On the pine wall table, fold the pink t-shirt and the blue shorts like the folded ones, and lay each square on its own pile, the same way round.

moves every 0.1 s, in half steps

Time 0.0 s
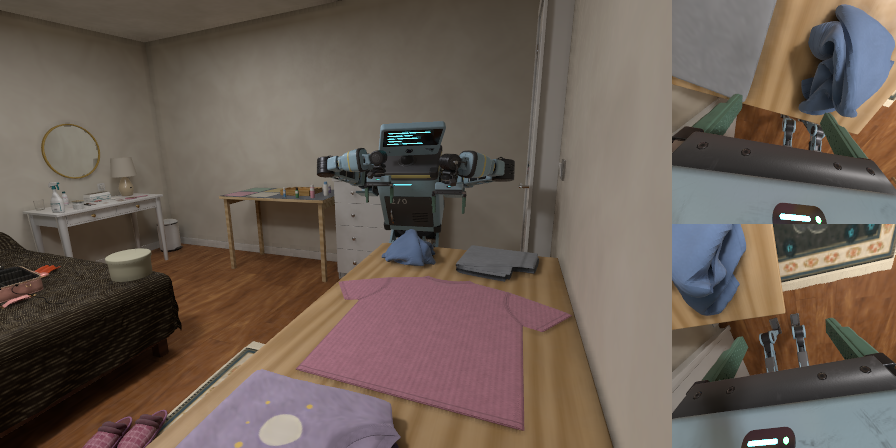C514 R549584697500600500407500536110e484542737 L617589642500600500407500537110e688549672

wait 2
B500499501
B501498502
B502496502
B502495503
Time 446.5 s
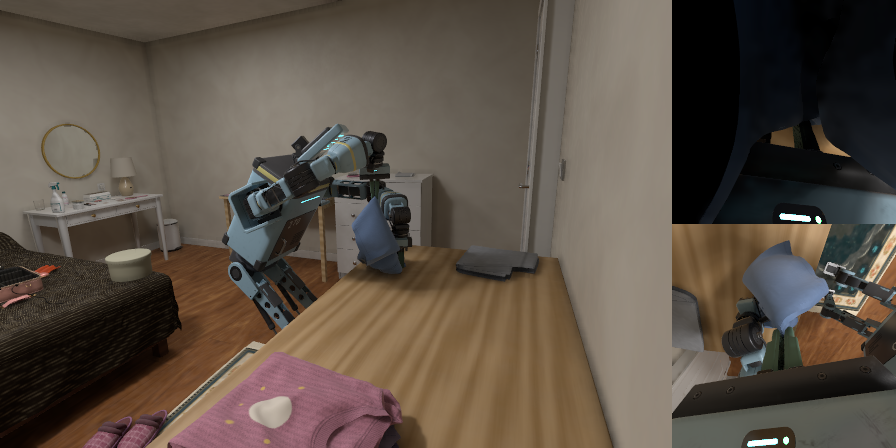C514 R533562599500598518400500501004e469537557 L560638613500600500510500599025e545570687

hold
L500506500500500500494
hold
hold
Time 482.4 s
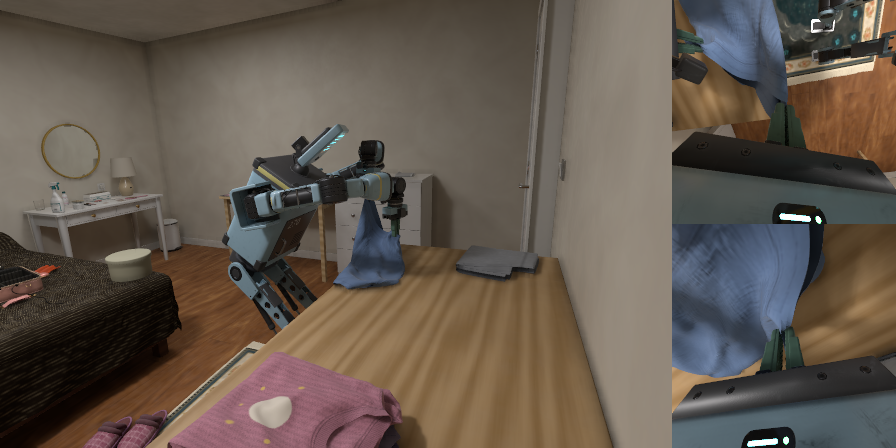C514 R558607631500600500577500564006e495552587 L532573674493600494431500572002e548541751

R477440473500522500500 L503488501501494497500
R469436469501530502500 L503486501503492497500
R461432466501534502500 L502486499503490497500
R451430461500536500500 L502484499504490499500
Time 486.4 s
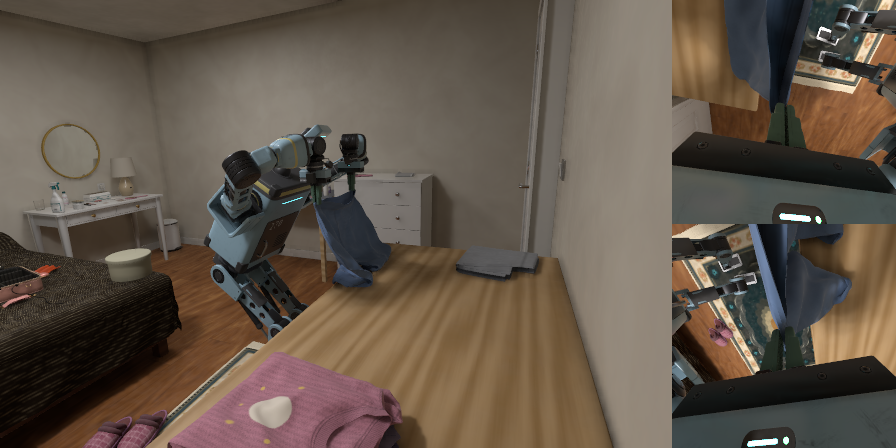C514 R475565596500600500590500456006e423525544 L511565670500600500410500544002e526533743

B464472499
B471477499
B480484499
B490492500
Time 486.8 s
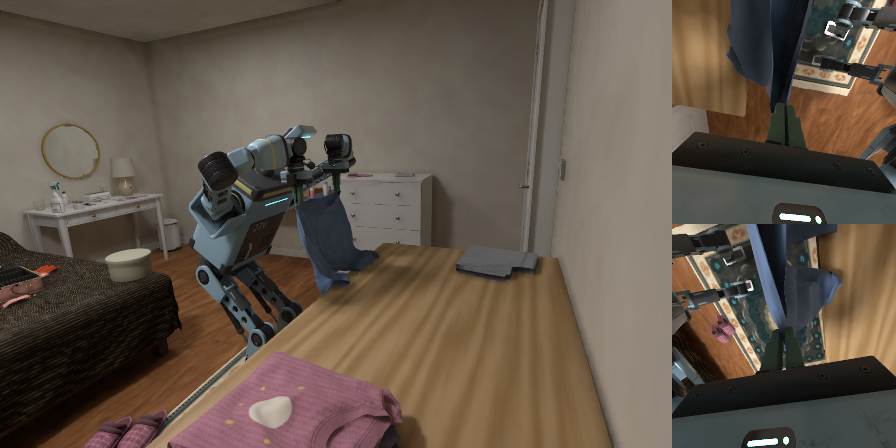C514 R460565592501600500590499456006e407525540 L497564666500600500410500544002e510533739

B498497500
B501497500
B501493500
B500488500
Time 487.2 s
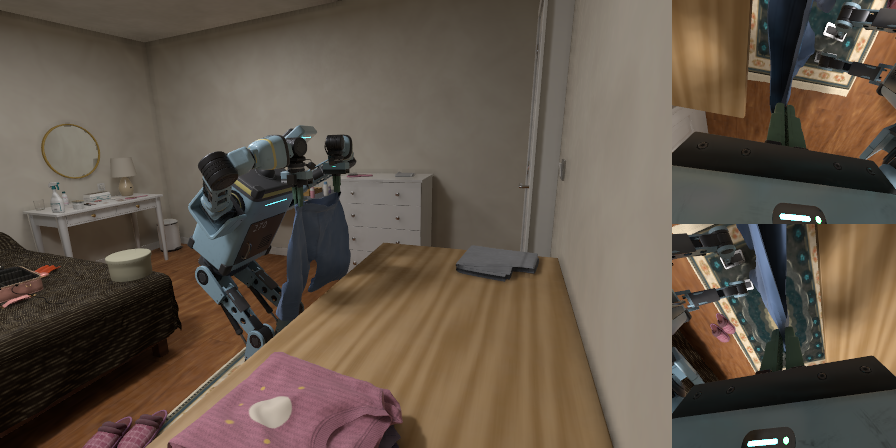C514 R461565591500600500590500456006e406525538 L497565665499600500410500544002e509533738

B500483500
B500479500
B500476500
R499500498 B500473500
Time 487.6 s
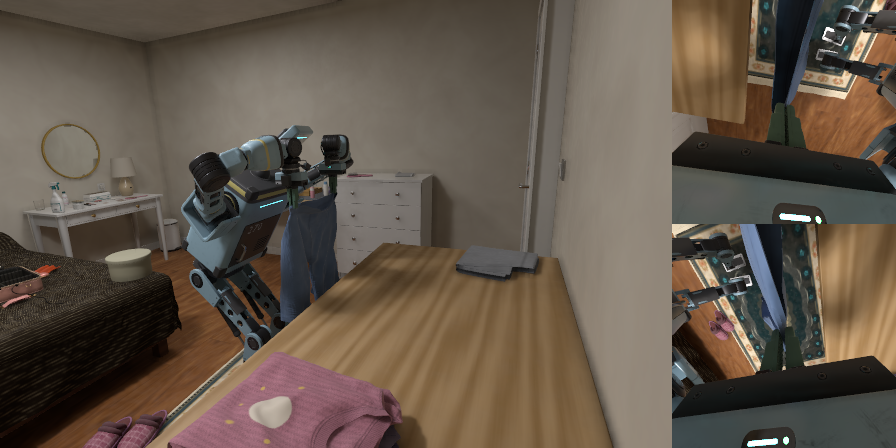C514 R456565582500600500590500456006e402525531 L493565656500600500410500544002e505533730

B499471499
B499468499
B500466500
B500464500
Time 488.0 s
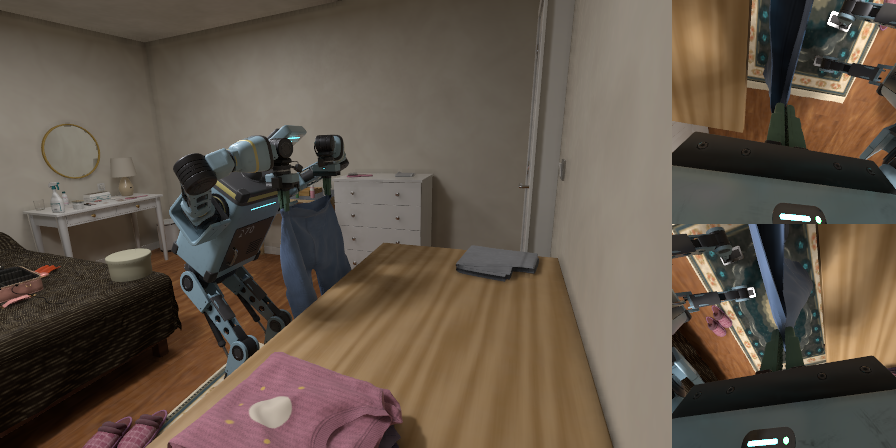C514 R450565569500600500590500456006e396525518 L486565643500600500410500545002e499533718

B500463500
B500462499
B500462499
B500461500
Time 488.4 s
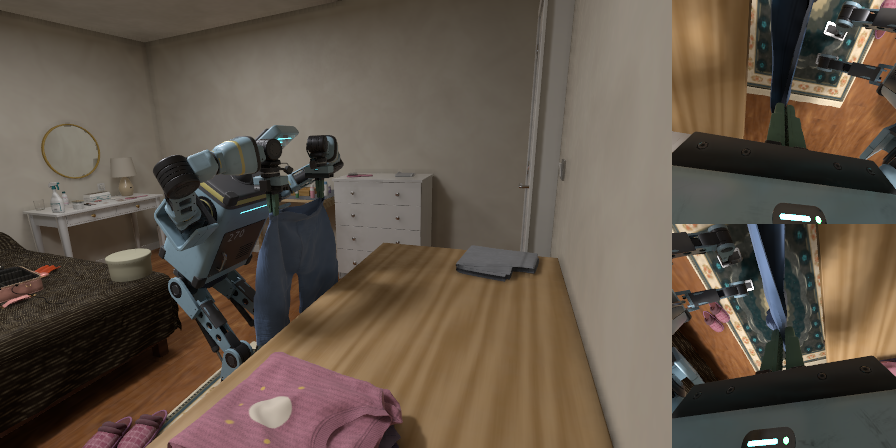C514 R442565554500600500590500456006e388525504 L479565628500600500411500545002e492533703

B500462500
B500462500
B500464499
B500465499
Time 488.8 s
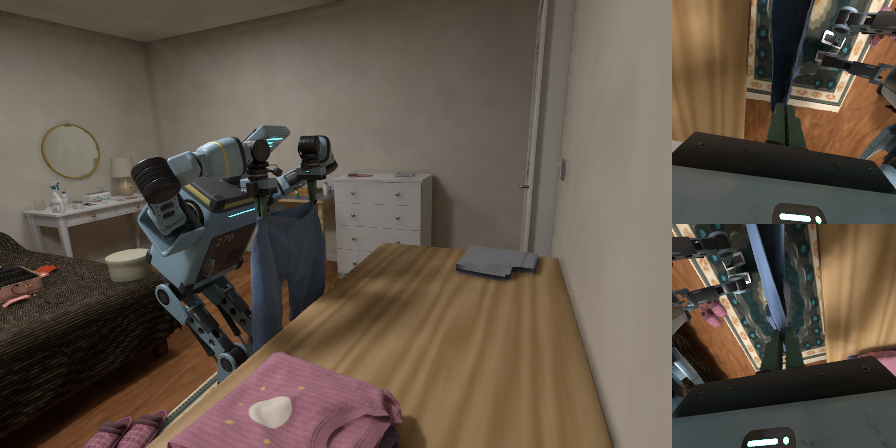C514 R435565540500600500590500456006e381525489 L472565614500600500411500545002e485533688

B500467500
B500469500
B500472500
B500476499
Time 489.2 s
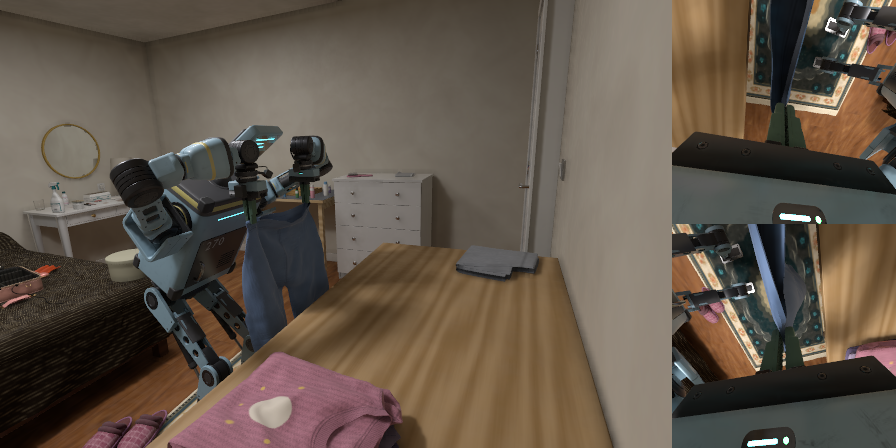C514 R429565528500600500590500456006e375525477 L466565602500600500411500545002e479533676

B500479500
B500482500
B500485500
B500489500
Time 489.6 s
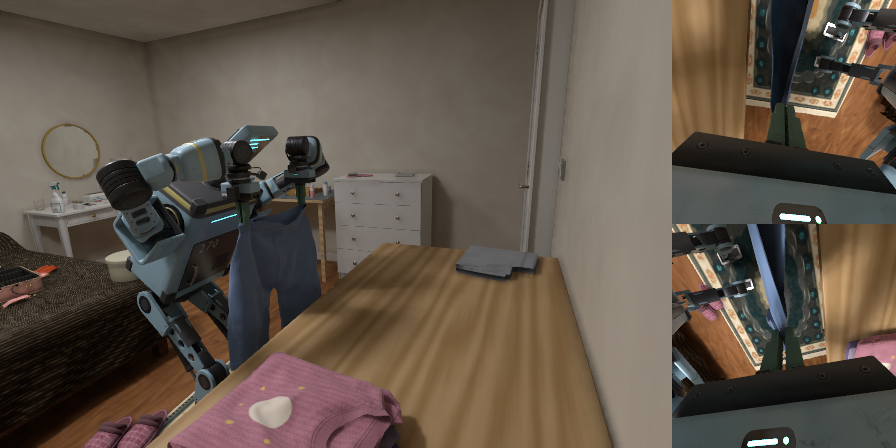C514 R426565521500600500590500456006e371525470 L463565595500600500411500545002e476533669

B500494500
hold
hold
hold
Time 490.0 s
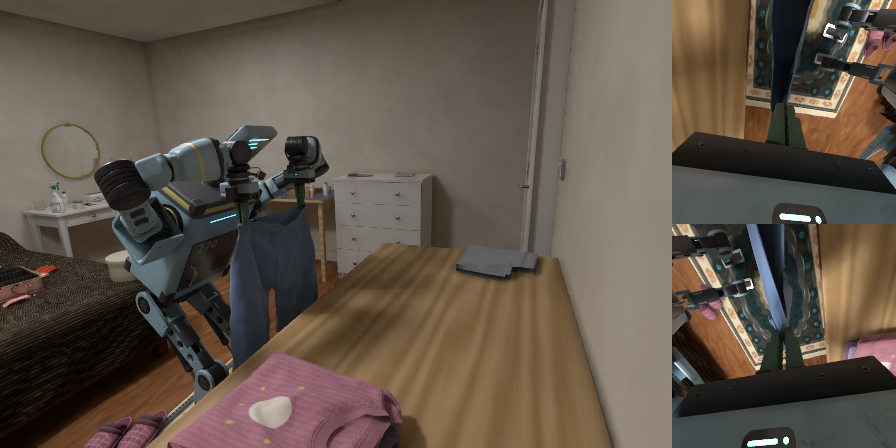C514 R426565521500600500590500456006e370525468 L463565595500600500411500545002e475533667

hold
hold
R500500500
hold
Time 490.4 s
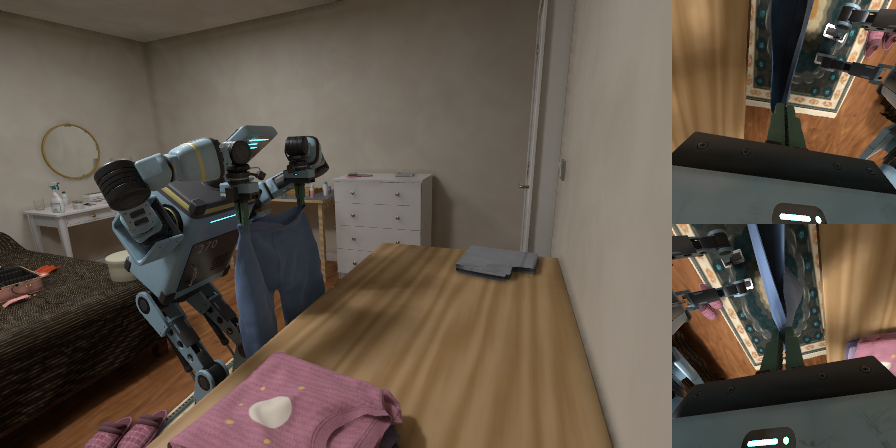C514 R426565521500600500590500456006e370525468 L463565595500600500411500545002e475533667

hold
hold
hold
hold
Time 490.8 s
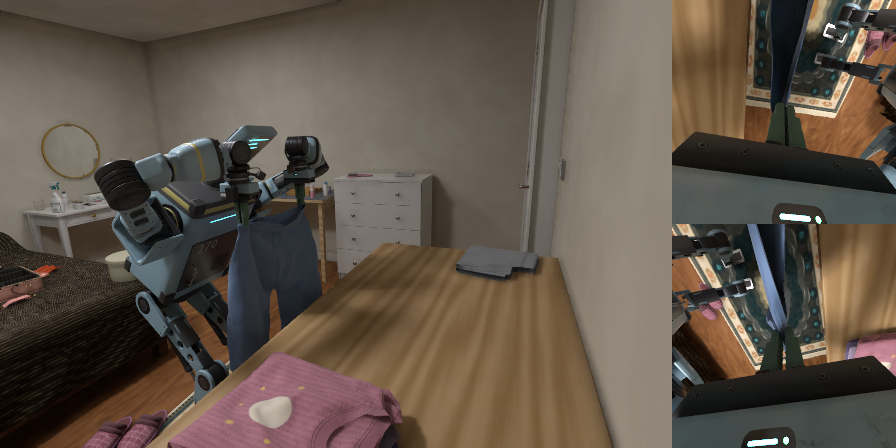C514 R426565521500600500590500456006e371525468 L463565595500600500411500545002e475533667

hold
hold
hold
hold
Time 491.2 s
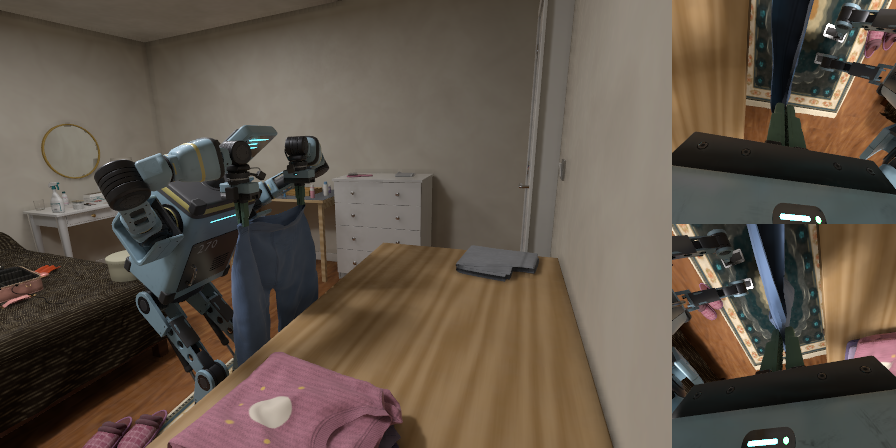C514 R426565521500600500590500456006e371525468 L463565595500600500411500545002e475533667

hold
hold
hold
hold
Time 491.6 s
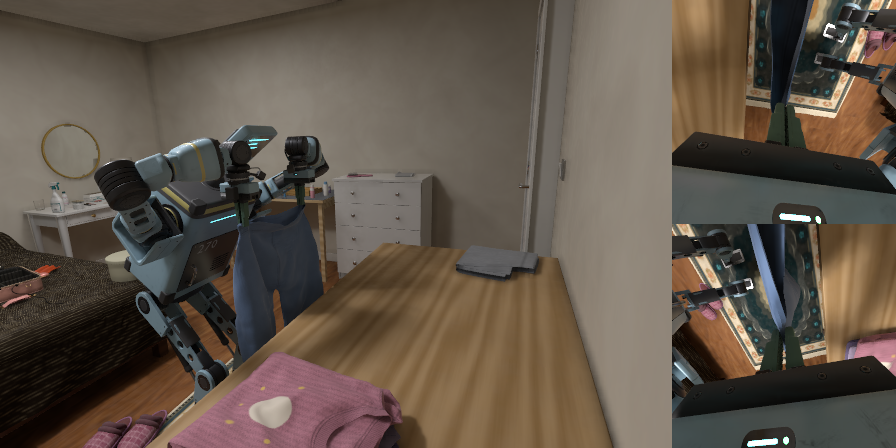C514 R426565521500600500590500456006e371525468 L463565595500600500411500545002e475533667

hold
hold
hold
hold
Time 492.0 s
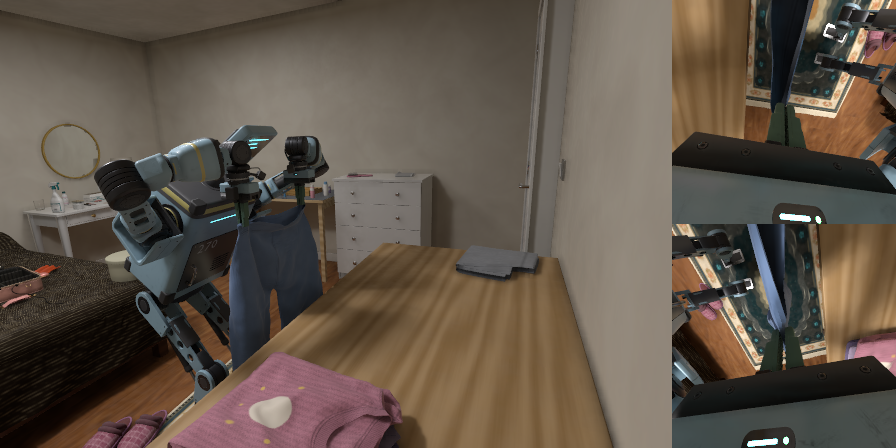C514 R426565521500600500590500456006e371525468 L463565595500600500411500545002e475533667

hold
hold
hold
hold
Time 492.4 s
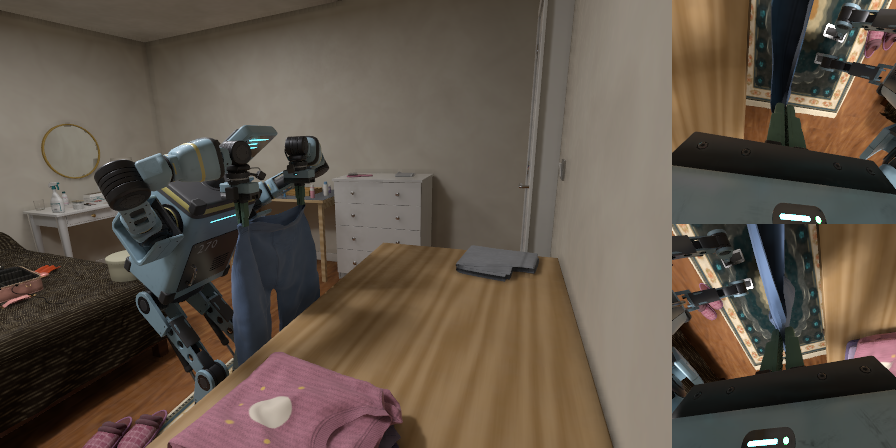C514 R426565521500600500590500456006e371525468 L463565595500600500411500545002e475533667

hold
hold
hold
hold
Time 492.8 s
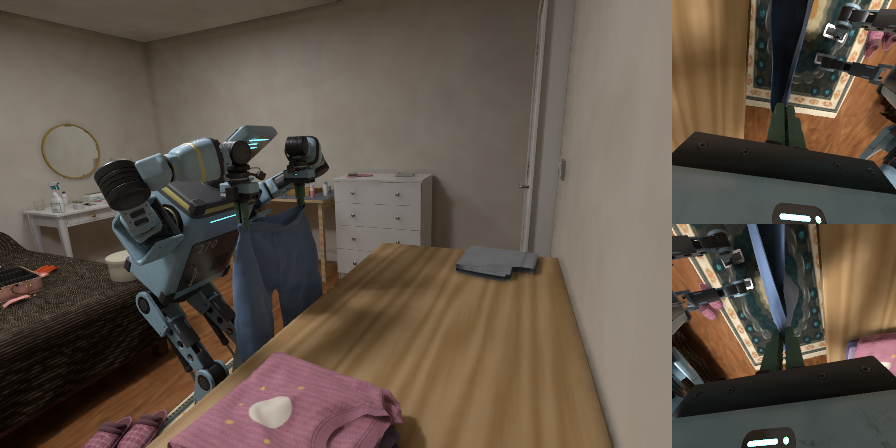C514 R426565521500600500590500456006e371525468 L463565595500600500411500545002e475533667

hold
hold
hold
hold
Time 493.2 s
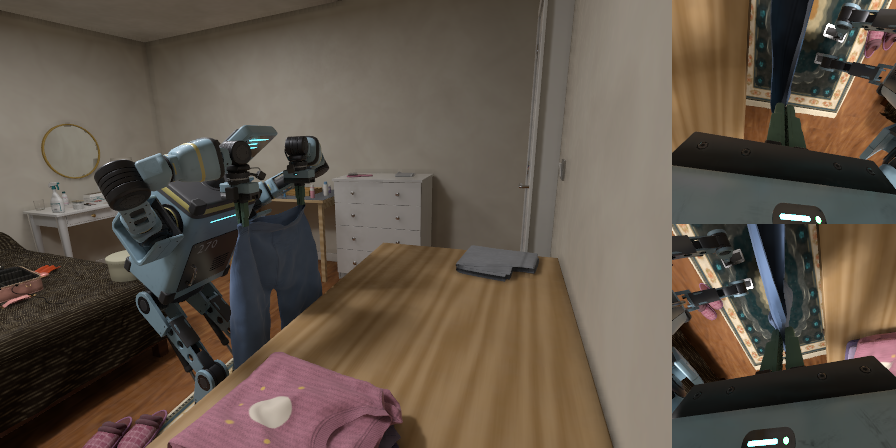C514 R426565521500600500590500456006e371525468 L463565595500600500411500545002e475533667

hold
hold
hold
hold
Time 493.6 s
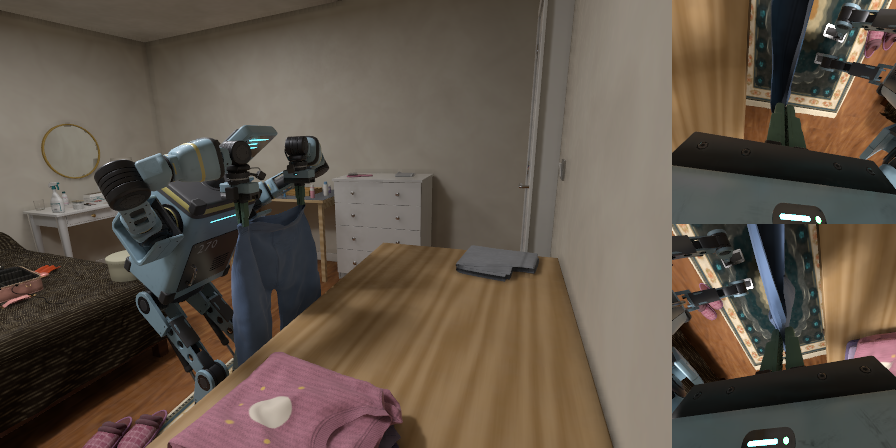C514 R426565521500600500590500456006e371525468 L463565595500600500411500545002e475533667

hold
hold
hold
hold
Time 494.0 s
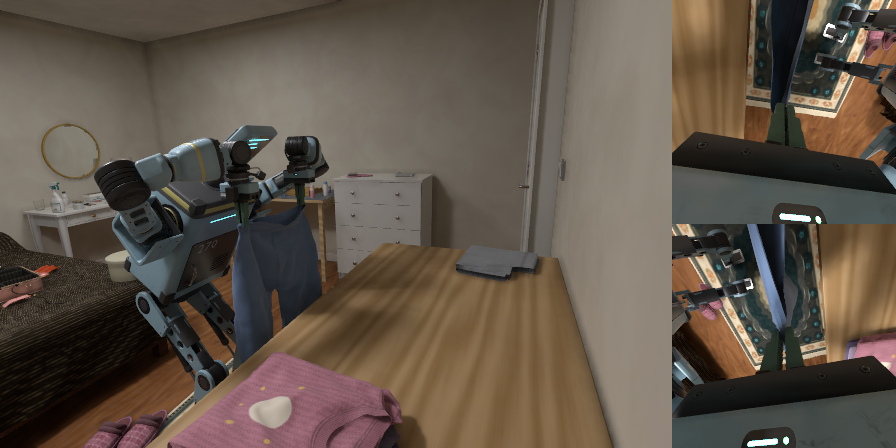C514 R426565521500600500590500456006e371525468 L463565595500600500411500545002e475533667

hold
hold
hold
hold
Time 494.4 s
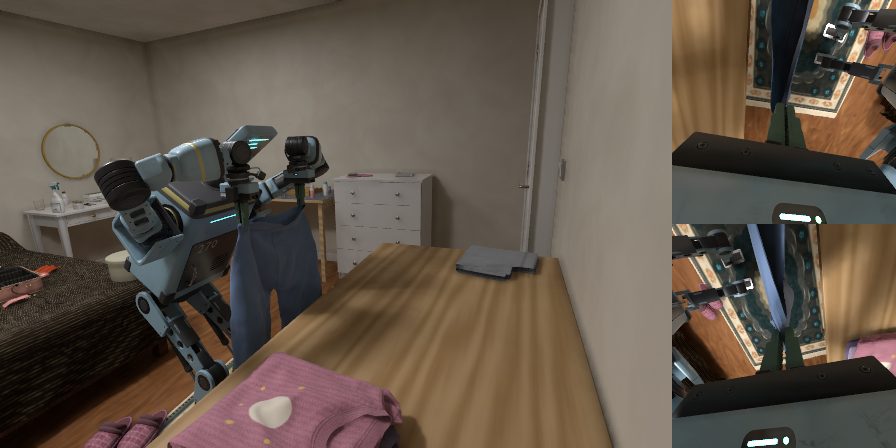C514 R426565521500600500590500456006e371525468 L463565595500600500411500545002e475533667

hold
hold
hold
hold
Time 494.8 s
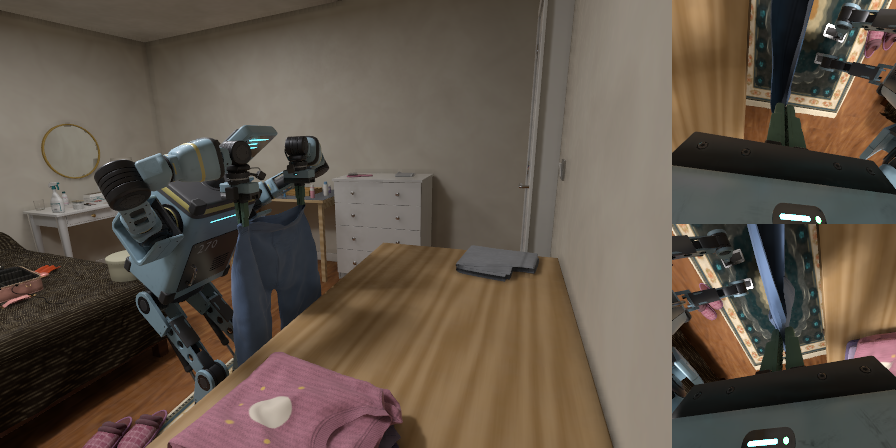C514 R426565521500600500590500456006e371525468 L463565595500600500411500545002e475533667

hold
hold
hold
hold
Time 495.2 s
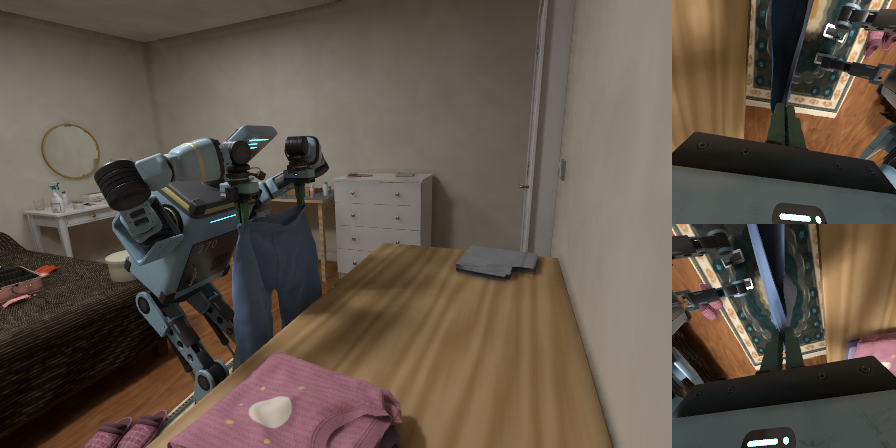C514 R426565521500600500590500456006e371525468 L463565595500600500411500545002e475533667

hold
hold
hold
hold
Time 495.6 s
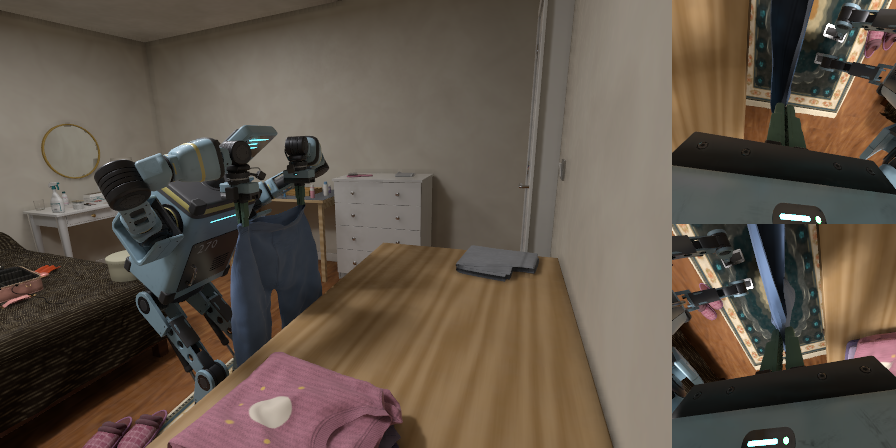C514 R426565521500600500590500456006e371525468 L463565595500600500411500545002e475533667

hold
hold
hold
hold
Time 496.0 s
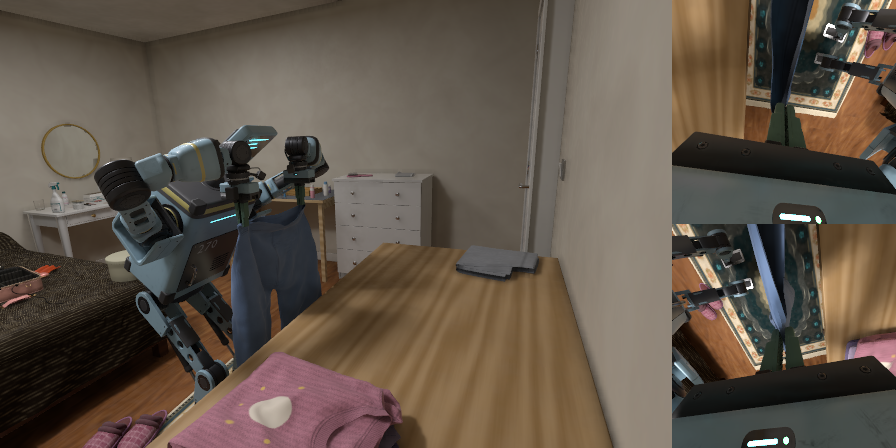C514 R426565521500600500590500456006e371525468 L463565595500600500411500545002e475533667

hold
hold
hold
hold
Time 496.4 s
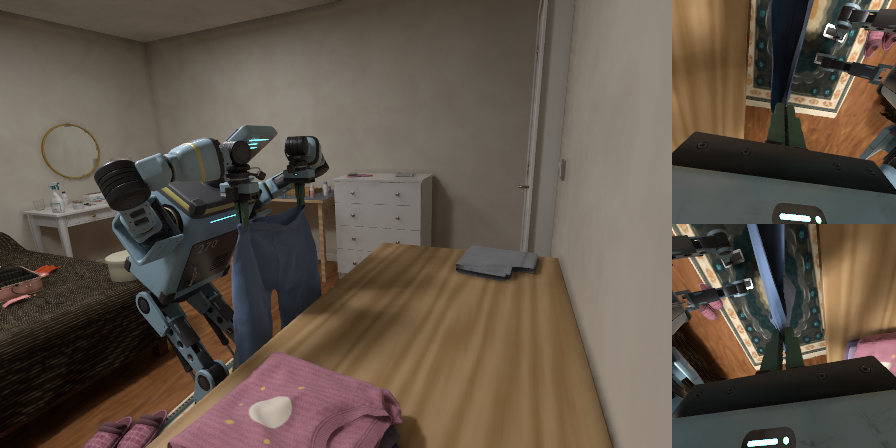C514 R426565521500600500590500456006e371525468 L463565595500600500411500545002e475533667

hold
hold
hold
hold
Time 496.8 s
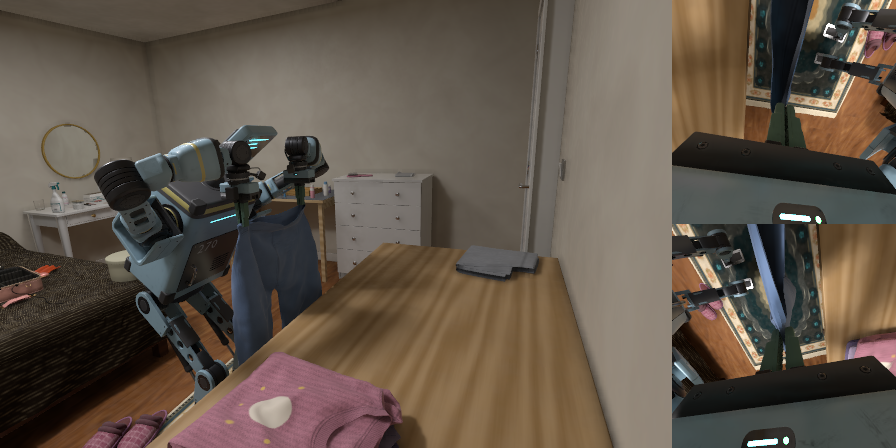C514 R426565521500600500590500456006e371525468 L463565595500600500411500545002e475533667

hold
hold
hold
hold
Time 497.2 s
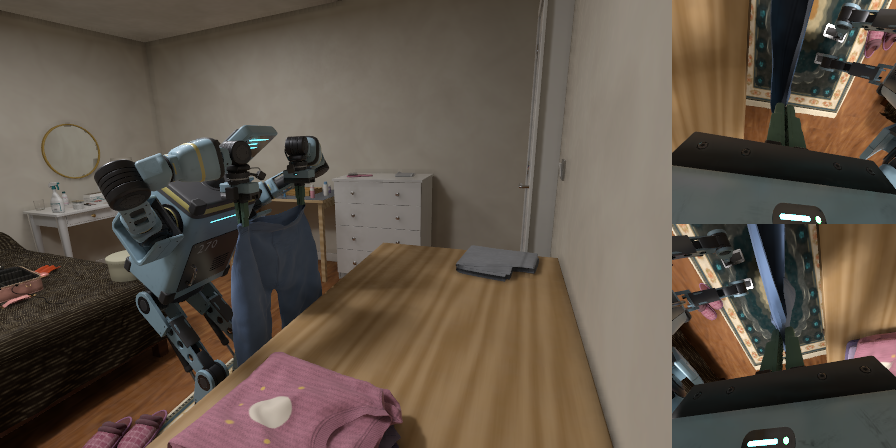C514 R426565521500600500590500456006e371525468 L463565595500600500411500545002e475533667

hold
hold
hold
hold
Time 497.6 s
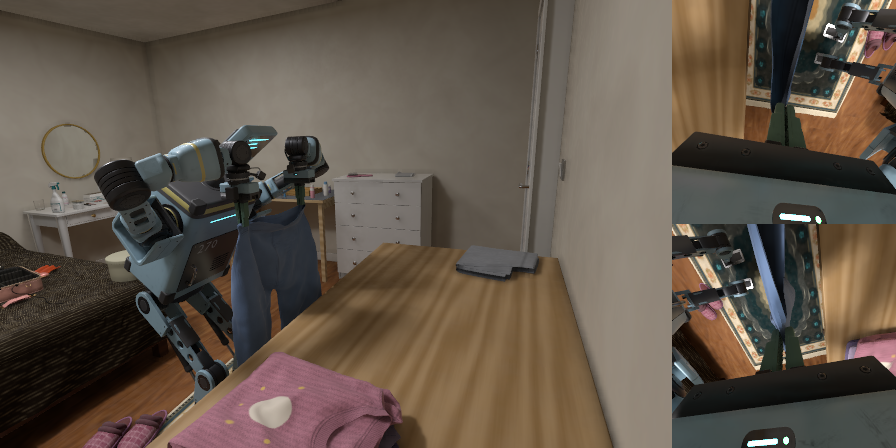C514 R426565521500600500590500456006e371525468 L463565595500600500411500545002e475533667

hold
R503512497 L504512500
R509524495 L511526500
R512534493 L515536501
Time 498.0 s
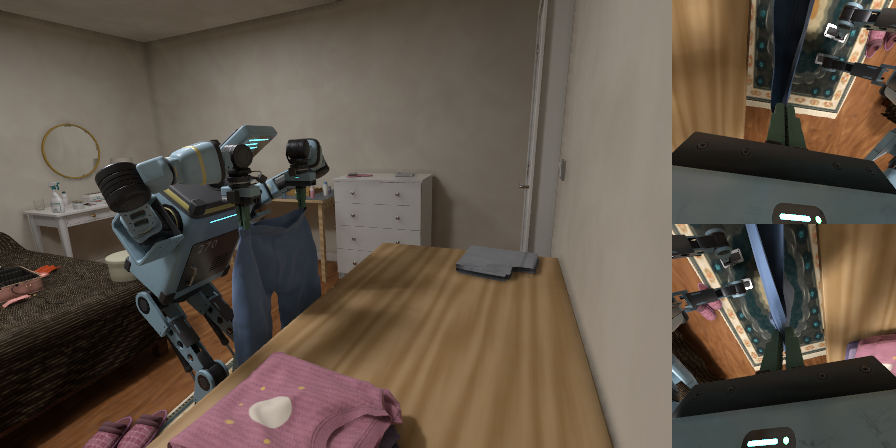C514 R427568520500600500590500456006e371526468 L464568594500600500411500545002e476535668

R514538492 L517538500
R516542492 L519542499
R517546489 L521544498
R519550488 L525550499
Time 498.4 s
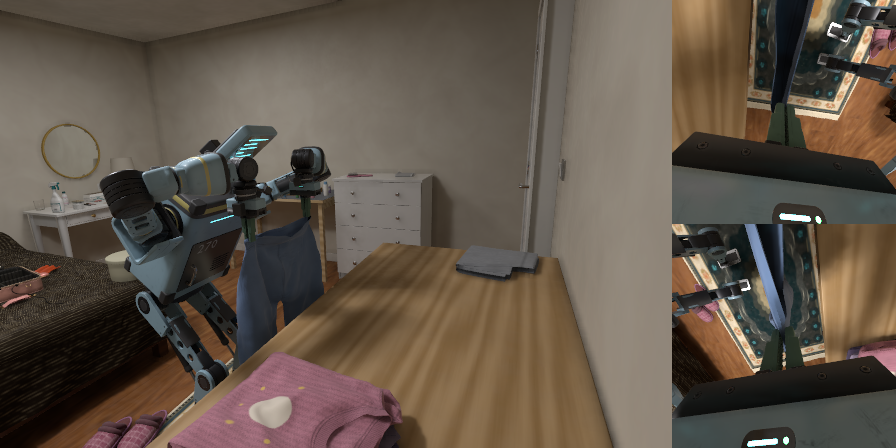C514 R431578518500600500590500456006e373530466 L468578594499600500411500545002e477540669

R523552487 L527552498502498499500
R527554486500498500500 L528556496
R528556483 L532558494
R528560483e516522498 L534560493
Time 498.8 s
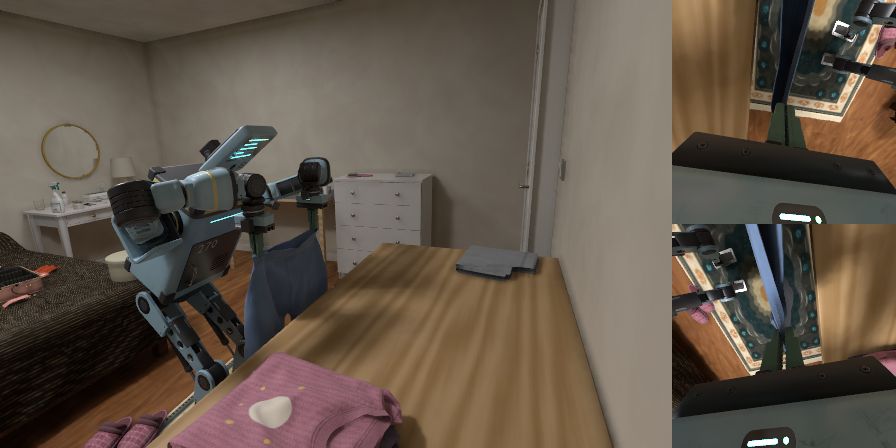C514 R437590515500600501590500456006e377536465 L474590592499600500410499544002e479546669

R531562481498500501500 L535560491499498498500
R533562481 L537562490
R534564478 L540564487e507524491
R538568477500500500490 L541568484
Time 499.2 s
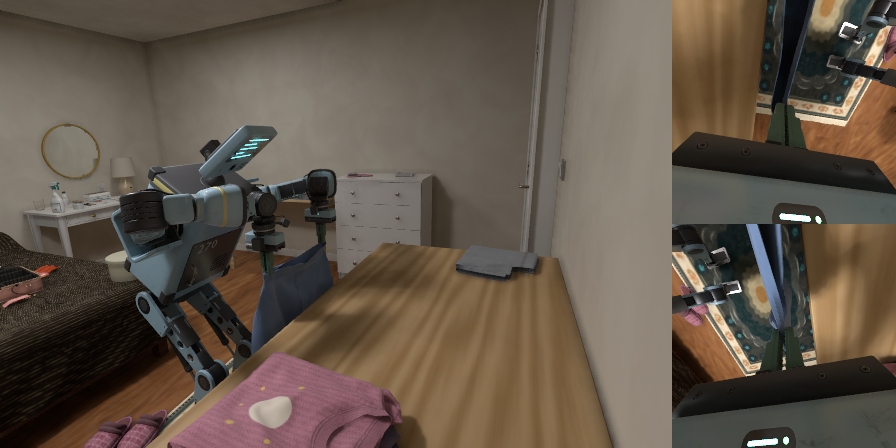C514 R444603512500600500590500457005e382542465 L482603589499600499410500544002e481552667

R540570476 L543568484
R542568475 L547568482
R544562475 L549562483
R546552474 L550552481
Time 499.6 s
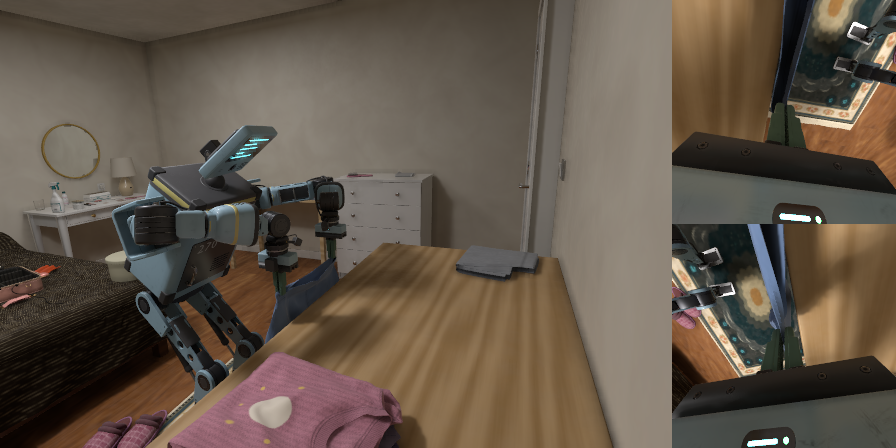C514 R454617508500600501590501457005e388550466 L491617585499600499410500544002e483559663

R547540471 L552540480
R549530471e527514515 L552528480
R551522470 L554520479
R551516470496502500500 L556518478
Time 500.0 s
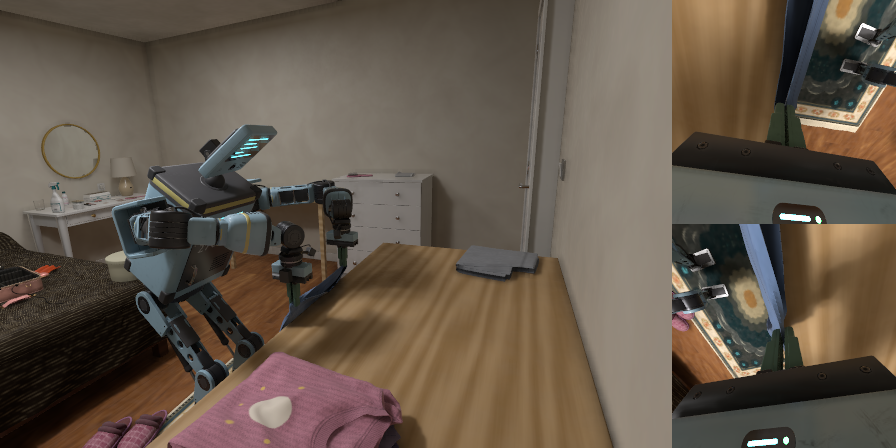C514 R464623502500600501590501457005e394554469 L502623579499600499410499544002e484563656

R551516470 L556516478
R551514470 L555512481
R551510470 L553510482
R549508471 L553508482
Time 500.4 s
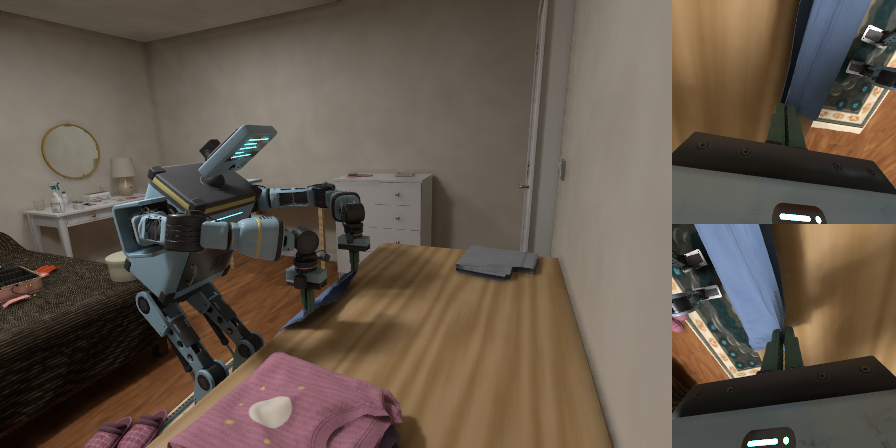C514 R475626497499600501590501456005e401558475 L512626574499600499410499544002e485565648

R545506472 L551504483
R541504472 L547502484
R539502472497500499500 L544502485
R536500476 L540502487
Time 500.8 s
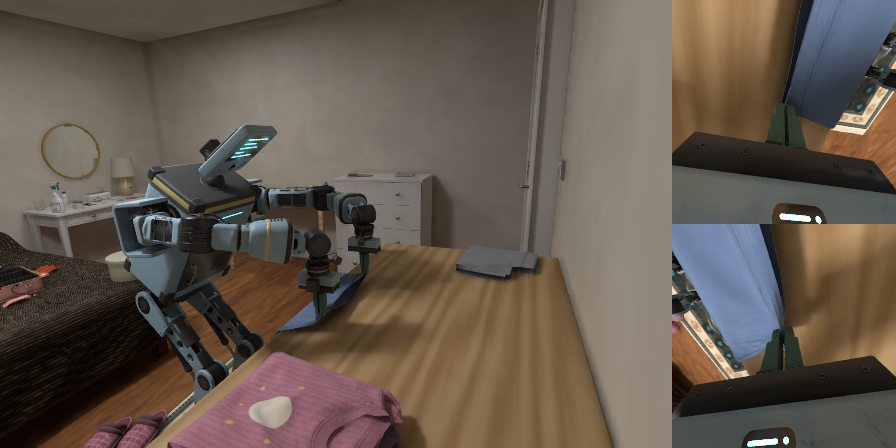C514 R484627493500600501590501457005e407561480 L521627570499600499410499544002e484567639

R530500478 L537500490
R518500485 L524498495
R506500489
hold
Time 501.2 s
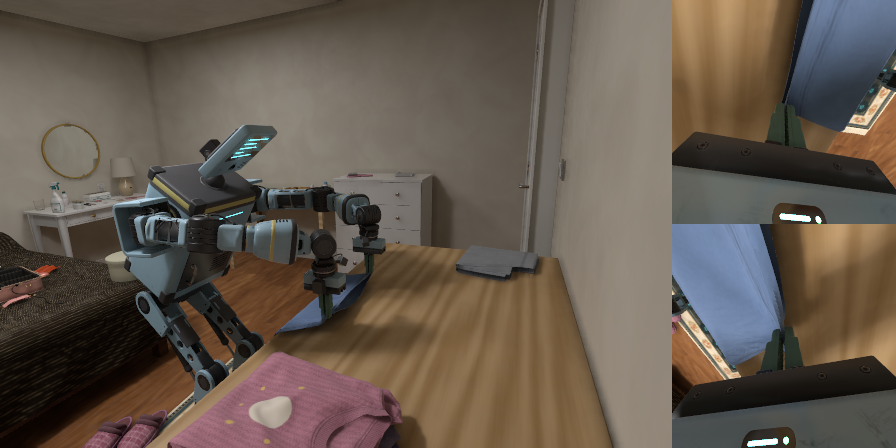C514 R487627492500600501590500457005e411562484 L524627568499600499410500544002e483567634

hold
hold
hold
hold
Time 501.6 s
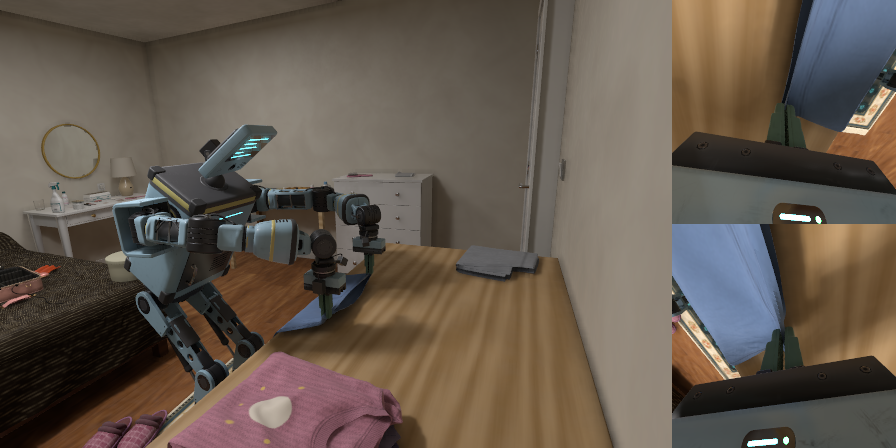C514 R487627492500600501590500457005e411562484 L524627568499600499410500544002e483567634

hold
hold
hold
hold
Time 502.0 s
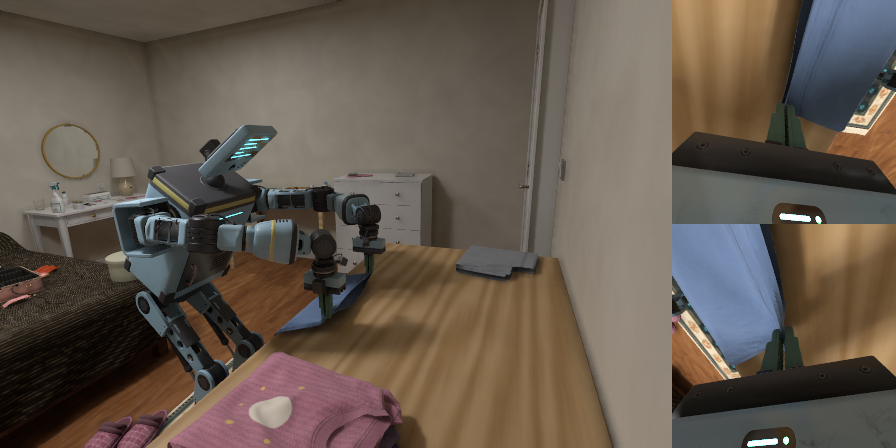C514 R487627492500600501590500457005e411562484 L524627568499600499410500544002e483567634

R503502492 L507502502
R508504493 L512506498
R512506493 L513508495
R515508494 L514508492
